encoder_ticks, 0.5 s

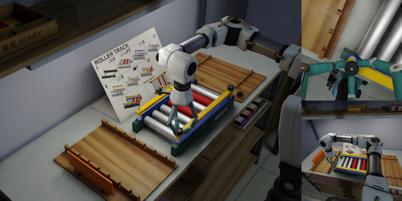R joints 103 7 -88 94 -83 92 3, 419 137 937, 0 0 -100, -9 -100 0, 24, tips 0 -19 199, 16 9 199, -16 9 199. Torso joints 277. Base. Camera -110 939 1815, 51 -61 -61, -77 -64 -1
3214,2131,1045,3122,1101,3095,2078,24,0,-19,199,16,9,199,-16,9,199,277,0,0,2048

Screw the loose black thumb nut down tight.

3251,2133,1004,3124,1133,3057,2891,9,0,-13,197,7,5,196,-8,5,196,278,0,0,2048
